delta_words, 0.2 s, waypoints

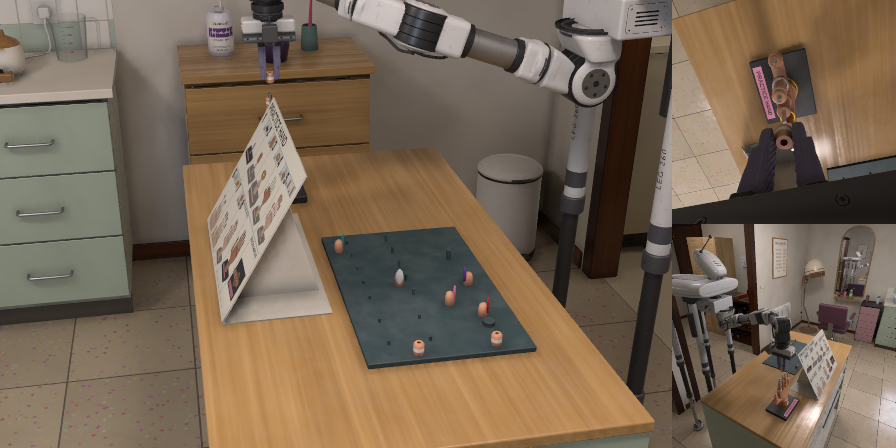R -146 554 1918, 0 100 -1, 99 0 17, 17. Base. Camera 825, 0 43 90, 100 0 0

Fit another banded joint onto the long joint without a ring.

R down 3 near 1 tipaway 0 close 17
